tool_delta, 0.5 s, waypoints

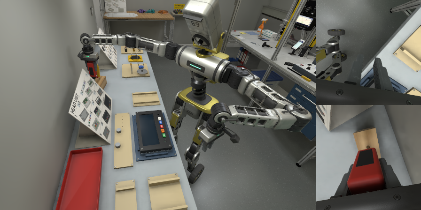R -438 592 1076, 0 100 0, -100 0 5, 42. L 251 612 450, 0 100 0, -82 0 -57, 21. Base. Camera 1645, 3 64 77, 100 -5 0

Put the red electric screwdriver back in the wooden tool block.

R500500531500500500490 L500500500 B500500500
